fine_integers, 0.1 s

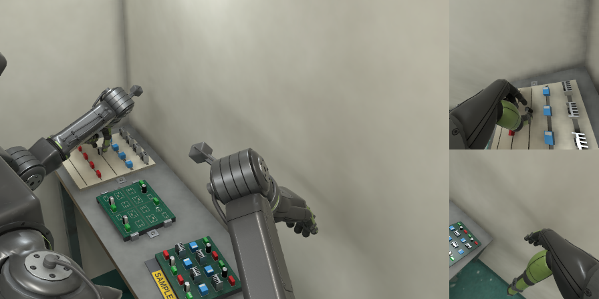R 411 -269 309, 0 0 -100, 100 0 0, 96, tips 15 -12 123, 21 106 124, 4 106 125, -13 107 122, -28 104 102. L 513 457 38, 7 2 -100, 32 -95 0, 9, tips 15 -30 124, 15 -64 125, 6 -43 75, -10 -41 66, -22 -39 60. Base. Camera -88 -646 940, 57 57 -59, 73 -68 6
41079,-26913,30875,-22195,-22205,5,9600,1495,-1202,12307,2111,10563,12424,395,10632,12533,-1254,10667,12163,-2814,10435,10223,51314,45747,3789,-30886,-5046,-1115,917,1494,-2967,12426,1534,-6421,12532,609,-4347,7450,-963,-4055,6599,-2154,-3911,5960,0,0,0

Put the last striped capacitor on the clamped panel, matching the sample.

41088,-26918,30869,-22196,-22206,15,9600,1492,-1200,12307,2112,10562,12425,393,10631,12533,-1256,10666,12164,-2815,10434,10224,51309,45740,3375,-30891,-5043,-1124,762,1500,-3211,12426,1525,-6238,12532,600,-4338,7451,-969,-4073,6514,-2139,-3911,5971,-4,1,-3
